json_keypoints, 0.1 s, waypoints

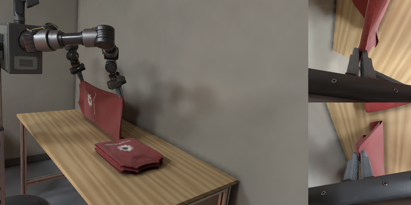R 565 -347 320, 40 0 -92, -92 1 -40, 6. L 570 280 321, 40 0 -92, -92 0 -40, 6. Base. Camera -320 -1766 665, 62 75 -22, 78 -61 10
{"right": {"points": [517.3, -346.6, 430.4, 577.5, -347.0, 325.8, 553.3, -346.8, 315.2]}, "left": {"points": [522.4, 279.8, 430.9, 558.3, 279.8, 315.7, 581.9, 279.9, 326.0]}, "base": [0.0, 0.0, 0.000]}

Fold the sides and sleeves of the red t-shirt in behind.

{"right": {"points": [496.7, -349.9, 408.3, 558.0, -350.1, 304.2, 533.4, -349.8, 293.2]}, "left": {"points": [498.4, 275.2, 407.2, 536.7, 275.7, 292.7, 561.3, 275.7, 304.2]}}
